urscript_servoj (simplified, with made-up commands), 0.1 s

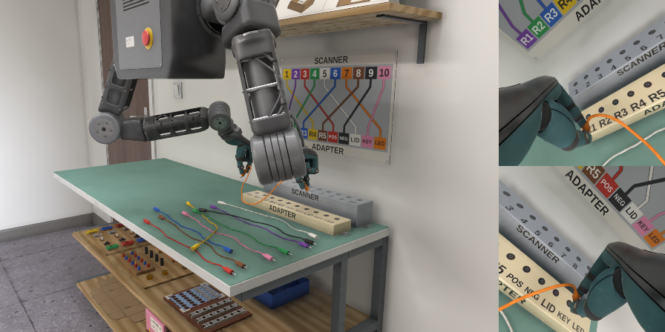R joints -7 27 -45 123 -25 -73 49, 380 -106 140, 14 -13 -98, 99 7 13, 2, tips 15 32 125, 16 54 126, 6 44 65, -10 43 58. L joints -21 20 -33 129 -28 -76 47, 339 146 144, 3 9 -100, -99 -16 -4, 0, tips 14 -37 125, 16 -59 126, 7 -45 66, -10 -41 59. Torso joints 527. Base. Camera -510 -971 444, 60 77 -20, 79 -61 0
right: servoj([-0.1218, 0.4685, -0.7874, 2.1418, -0.4331, -1.2747, 0.8516])
right: rq_move(250)
right: set_thumb([0.015, 0.032, 0.125])
right: set_index([0.016, 0.054, 0.126])
right: set_middle([0.006, 0.044, 0.065])
right: set_ring([-0.010, 0.043, 0.058])
left: servoj([-0.3720, 0.3529, -0.5739, 2.2539, -0.4829, -1.3326, 0.8192])
left: rq_move(255)
left: set_thumb([0.014, -0.037, 0.125])
left: set_index([0.016, -0.059, 0.126])
left: set_middle([0.007, -0.045, 0.066])
left: set_ring([-0.010, -0.041, 0.059])
set_torso([0.527])
set_base([0.000, 0.000, 0.0000])

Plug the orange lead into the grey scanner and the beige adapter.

right: servoj([-0.1698, 0.5365, -0.6477, 2.1876, -0.2590, -1.1597, 0.9365])
right: rq_move(255)
right: set_thumb([0.017, 0.044, 0.122])
right: set_index([0.017, 0.050, 0.124])
right: set_middle([0.006, 0.045, 0.066])
left: servoj([-0.2854, 0.2523, -0.5643, 2.1749, -0.4206, -1.2936, 0.8456])
left: set_thumb([0.015, -0.045, 0.122])
left: set_index([0.017, -0.051, 0.123])
set_base([0.000, 0.000, 0.0005])
